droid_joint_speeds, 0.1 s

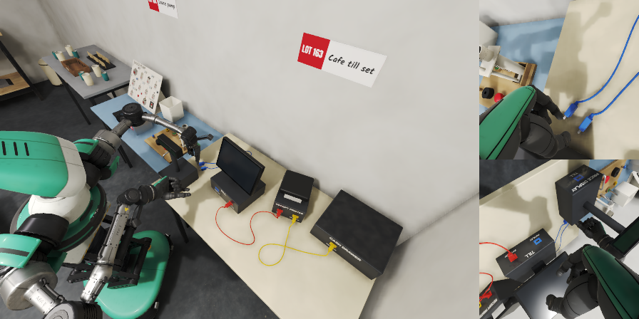R joints 111 32 -82 123 59 -56 -52, 493 89 237, 94 21 -28, -33 79 -51, 20, tips 15 22 124, 15 71 126, 6 43 74, -10 40 66, -21 39 60. L joints 130 81 -119 109 -100 97 -56, 458 417 65, 5 -34 -94, 12 -93 34, 12, tips 15 -28 124, 15 -65 125, 6 -44 74, -10 -41 66, -22 -39 60. Torso joints 181. Base. Camera 712 -384 963, -2 68 -74, 100 5 2

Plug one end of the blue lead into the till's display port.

[0.00, 0.00, 0.00, 0.00, 0.00, -0.01, 0.01, 0.79, 0.000, 0.000, 0.000, 0.000, 0.000, 0.000, 0.000, 0.000, 0.000, 0.000, 0.000, 0.000, 0.000, 0.000, 0.000, -0.07, 0.03, -0.02, -0.06, -0.06, -0.10, -0.07, 0.88, 0.000, 0.000, 0.000, 0.000, 0.000, 0.000, 0.000, 0.000, 0.000, 0.000, 0.000, 0.000, 0.000, 0.000, 0.000, 0.000, 0.000, 0.000, 0.00]
